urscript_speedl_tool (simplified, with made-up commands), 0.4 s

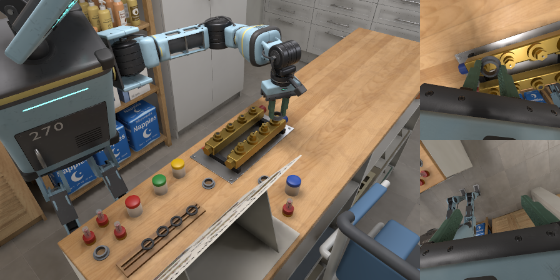R -647 419 370, 0 100 0, -80 0 -59, 110. L 201 638 869, 0 100 0, -96 0 -28, 32. Base. Camera 763, -2 65 76, 100 3 0

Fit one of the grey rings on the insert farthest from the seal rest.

right: speedl(in_tool([0.000, 0.000, 0.000, 0.00, 0.00, 0.00]), a=5)
right: rq_move(0)
left: speedl(in_tool([-0.059, -0.024, 0.016, 0.00, 0.01, -0.03]), a=5)
left: rq_move(254)
set_base([0.000, 0.000, 0.000])
